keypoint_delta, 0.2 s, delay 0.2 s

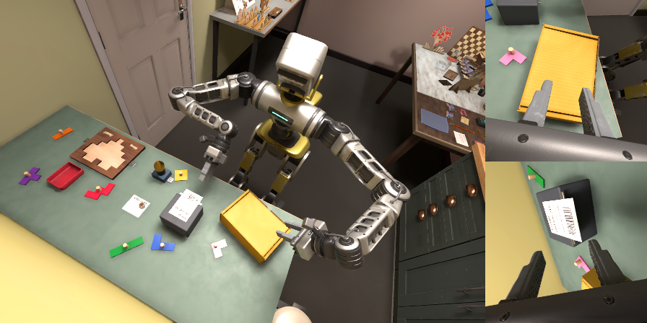R -54 738 440, -37 57 -73, 26 82 51, 56. L 220 678 234, -51 71 49, 71 3 71, 36. Base. Camera 875, 10 81 58, 99 -12 0

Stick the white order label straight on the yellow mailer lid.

R491507494499501500500501500 L500500501500500499500500499 B500500500
